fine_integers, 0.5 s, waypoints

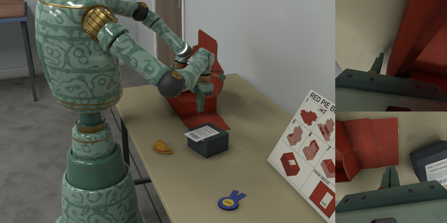R 425 -211 885, -5 0 -100, 12 -99 -1, 2. L 437 193 803, -28 -1 -96, 0 -100 1, 40. Base. Camera -166 -1721 1638, 26 87 -43, 95 -30 -2
42512,-21129,88540,-31301,-1868,803,180,43715,19317,80260,30994,-59,-4429,3965,0,0,0

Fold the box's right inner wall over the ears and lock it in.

42185,-26008,80545,-31392,342,995,0,43130,19161,79182,31057,-308,-5527,3965,0,0,0
